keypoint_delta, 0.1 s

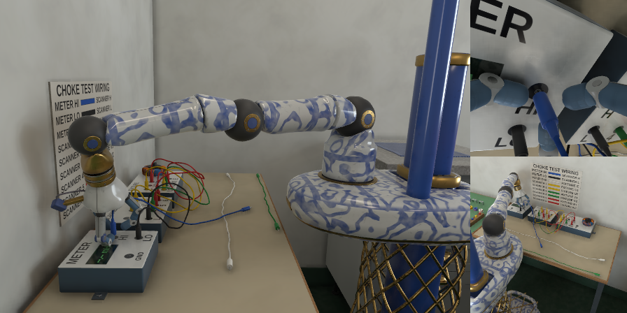R -261 344 752, 4 93 36, 5 -36 93, 29, tips 0 -26 132, 18 11 132, -18 10 133. Base. Camera 1210, 1 21 98, 100 -3 0

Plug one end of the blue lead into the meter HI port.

R501504499500502497500497505t500494502i500500500m500500500 B500500500
